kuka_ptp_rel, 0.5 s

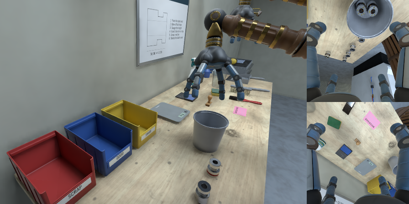R joints -7 105 82 88 75 99 7, 605 -635 439, 0 0 -100, 0 100 0, 195, tips 0 -110 179, 109 0 179, 0 109 179, -109 0 179. L joints -79 78 77 87 -100 -112 66, 560 -90 266, -21 36 -91, -24 -92 -30, 195, tips 0 108 179, 107 0 179, 0 -107 179, -107 0 179. Torso joints 454. Camera 420 501 498, 51 -75 -43, -82 -57 3

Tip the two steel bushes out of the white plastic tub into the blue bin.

R: PTP_REL {A1 -0.10, A2 -0.01, A3 -0.04, A4 0.13, A5 -0.01, A6 -0.03, A7 -0.03}
L: PTP_REL {A1 -0.22, A2 -0.30, A3 4.95, A4 -10.59, A5 -1.62, A6 0.82, A7 8.04}
L: GRIP(195.1)
